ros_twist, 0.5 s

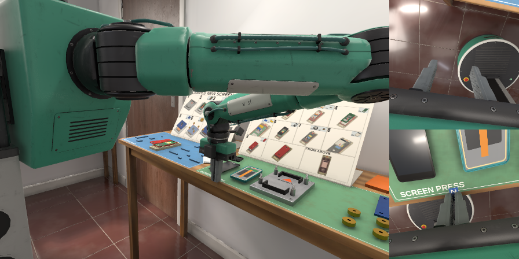R 382 -265 13, 0 0 -100, -18 -98 0, 4. L 383 320 87, -1 0 -100, -18 -98 0, 56. Base. Camera -192 -579 305, 80 56 -21, 58 -82 3

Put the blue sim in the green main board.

right_twist: {linear: {x: -0.003, y: 0.001, z: 0.020}, angular: {x: 0.00, y: 0.00, z: 0.00}}
right_gripper: {position: 0.007}
left_twist: {linear: {x: 0.000, y: -0.001, z: 0.000}, angular: {x: 0.00, y: 0.00, z: 0.00}}
left_gripper: {position: 0.056}
cmd_vel: {linear: {x: 0.000, y: 0.000}, angular: {z: 0.000}}
